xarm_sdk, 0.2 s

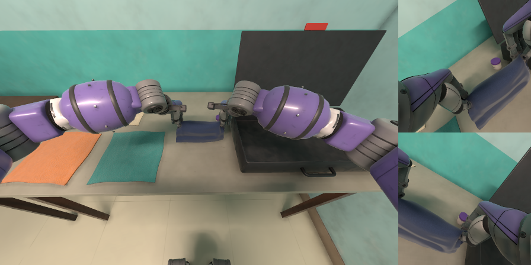R 564 -96 122, 1 7 -100, 100 -8 1, 0, tips 16 39 124, 22 52 126, 3 44 124, -12 47 122. L 564 84 123, 0 -7 -100, -99 13 -1, 0, tips 15 -37 125, 21 -51 126, 5 -49 125, -12 -47 122. Base. Head 0 49. Camera 162 0 517, 66 0 -75, 0 -100 0
right.set_servo_cartesian([564.0, -96.3, 122.4, 179.5, -4.0, 85.4])
right.set_gripper_position(0)
right.move_thumb(15.8, 39.3, 123.8)
right.move_index(21.8, 51.7, 126.1)
right.move_middle(3.2, 44.4, 123.8)
right.move_ring(-12.5, 47.3, 121.7)
left.set_servo_cartesian([564.2, 84.4, 122.9, -179.4, -3.9, -97.8])
left.set_gripper_position(0)
left.move_thumb(15.4, -36.8, 124.7)
left.move_index(21.5, -51.2, 125.9)
left.move_middle(5.0, -49.0, 124.7)
left.move_ring(-12.4, -47.1, 122.0)
base.move(0.0, 0.0, 0.0)
head.move(0.1, 48.8)

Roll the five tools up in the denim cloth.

right.set_servo_cartesian([565.6, -96.9, 123.0, 179.4, -4.0, 85.4])
right.move_thumb(19.0, 71.0, 107.9)
right.move_index(18.3, 27.5, 114.1)
right.move_middle(5.2, 37.7, 120.2)
right.move_ring(-12.4, 47.8, 121.9)
left.set_servo_cartesian([564.7, 84.2, 123.9, -179.4, -3.8, -97.8])
left.move_thumb(19.2, -72.2, 107.0)
left.move_index(18.5, -28.7, 114.8)
left.move_middle(5.0, -40.8, 119.9)
left.move_ring(-12.4, -47.8, 121.9)
base.move(0.1, -0.1, 0.0)
